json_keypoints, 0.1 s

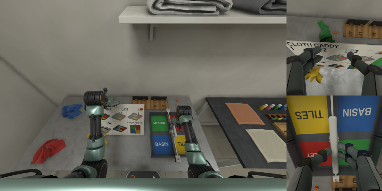R 446 -248 938, 1 0 -100, -1 100 0, 9, tips 0 -13 145, 12 14 146, -12 13 146. L 530 223 1131, 50 0 -87, 0 -100 0, 59, tips 0 39 146, 12 -38 147, -12 -38 147. Base. Head 0 49. Camera 130 0 1675, 66 0 -75, 0 -100 0
{"right": {"points": [445.5, -247.8, 1057.9, 446.3, -262.8, 937.9, 446.1, -233.4, 937.9], "thumb": [0.0, -13.0, 144.7], "index": [11.5, 13.5, 145.9], "middle": [-11.5, 13.5, 145.9]}, "left": {"points": [470.0, 223.5, 1235.4, 529.8, 183.6, 1131.5, 529.9, 263.0, 1131.4], "thumb": [0.0, 38.7, 145.8], "index": [11.5, -37.8, 146.7], "middle": [-11.5, -37.8, 146.7]}, "base": [0.0, 0.0, 0.000], "head": [0.000, 0.849]}

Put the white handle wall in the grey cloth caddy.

{"right": {"points": [445.7, -248.0, 1055.0, 446.2, -258.1, 935.0, 446.1, -238.1, 935.0], "thumb": [0.0, -12.0, 144.7], "index": [11.5, 12.5, 145.9], "middle": [-11.5, 12.5, 145.9]}, "left": {"points": [470.5, 223.5, 1235.4, 530.3, 183.3, 1131.4, 530.4, 263.3, 1131.3], "thumb": [0.0, 38.2, 145.8], "index": [11.5, -38.2, 146.7], "middle": [-11.5, -38.2, 146.7]}, "base": [-0.1, -0.1, 0.000]}
